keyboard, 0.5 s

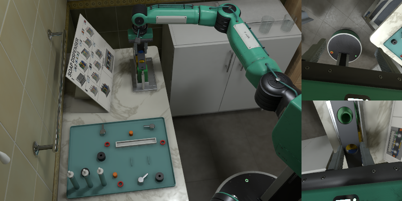R -49 993 1062, 0 100 0, -100 0 -9, 35. L 142 814 174, 0 100 0, -57 0 83, 110. Base. Camera 1175, 0 79 61, 100 0 0

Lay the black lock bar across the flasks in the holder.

R> a1 f12 w7 q2 x9
